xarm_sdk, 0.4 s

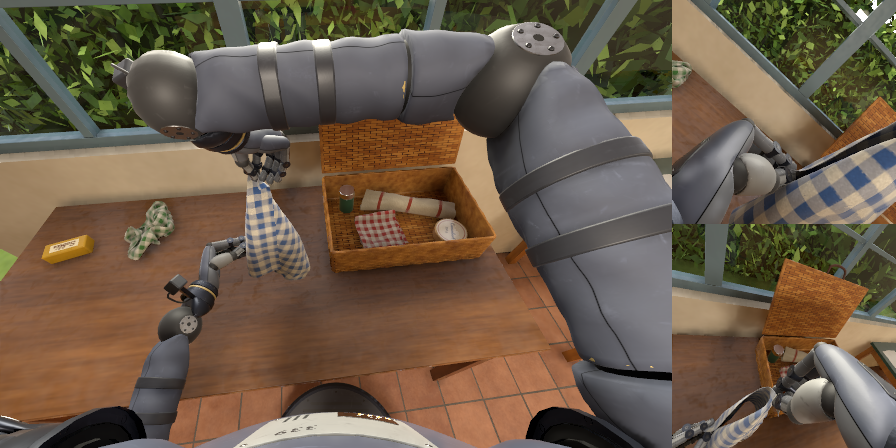R 480 142 439, 8 15 -98, 88 -48 0, 0, tips 16 41 124, 21 52 126, 4 47 125, -12 47 122, -28 49 109. L 478 220 219, 65 -74 -17, -75 -66 0, 0, tips 15 -42 125, 22 -52 126, 3 -48 125, -13 -47 122, -28 -49 109. Base. Head 0 52. Camera 125 0 743, 62 0 -79, 0 -100 0
right.set_servo_cartesian([480.1, 141.8, 439.2, -180.0, -10.1, 61.3])
right.set_gripper_position(0)
right.move_thumb(15.5, 41.1, 124.5)
right.move_index(21.3, 51.6, 126.0)
right.move_middle(4.0, 47.2, 125.4)
right.move_ring(-12.3, 47.4, 121.9)
right.move_little(-27.7, 49.3, 109.2)
left.set_servo_cartesian([477.8, 220.4, 219.2, -179.1, -79.9, -49.4])
left.set_gripper_position(0)
left.move_thumb(14.6, -42.1, 125.4)
left.move_index(21.6, -51.6, 126.0)
left.move_middle(3.0, -47.5, 125.5)
left.move_ring(-12.6, -47.0, 121.9)
left.move_little(-28.0, -48.7, 109.3)
base.move(0.0, 0.0, 0.0)
head.move(0.1, 52.0)

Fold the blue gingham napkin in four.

right.set_servo_cartesian([484.3, 140.8, 436.9, -181.1, -9.2, 66.4])
right.move_thumb(16.8, 60.1, 117.5)
right.move_index(20.3, 39.2, 121.6)
right.move_middle(4.6, 42.2, 122.9)
right.move_ring(-12.3, 47.3, 121.9)
left.set_servo_cartesian([489.5, 235.2, 222.4, -175.7, -77.5, -54.5])
left.move_thumb(16.9, -64.0, 117.0)
left.move_index(19.7, -37.7, 120.8)
left.move_middle(4.0, -42.7, 123.2)
left.move_ring(-12.6, -46.9, 121.9)
left.move_little(-27.8, -49.4, 109.3)
